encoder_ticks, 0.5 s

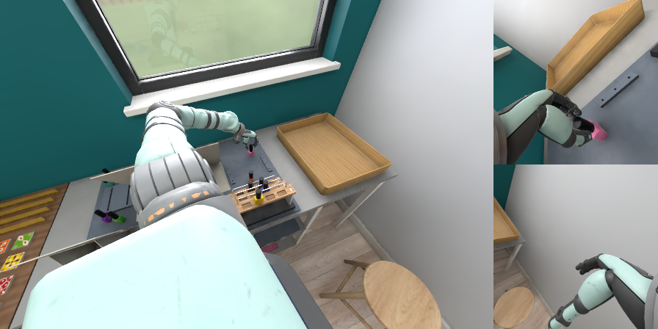R joints 117 73 -75 100 -120 102 -158, 494 -199 558, 0 0 -100, 100 0 0, 81, tips 13 -10 103, 18 89 104, 3 90 105. L joints -1 83 -29 73 131 -29 -37, 368 615 81, 0 0 -100, -100 7 0, 30, tips 13 -18 105, 18 -60 106, 3 -61 106. Torso joints 308. Base. Head 60 48. Camera 64 70 673, 29 58 -76, 86 -50 -5
3378,2876,1191,3181,679,3209,253,81,13,-10,103,18,89,104,3,90,105,2040,2995,1723,2881,3535,1723,1621,30,13,-18,105,18,-60,106,3,-61,106,308,0,0,2048,2729,2594

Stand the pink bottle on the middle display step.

3378,2876,1191,3181,679,3209,253,81,13,-10,103,18,89,104,3,90,105,2040,2996,1722,2881,3535,1724,1622,0,14,-29,105,18,-49,105,3,-50,106,308,0,0,2048,2728,2593
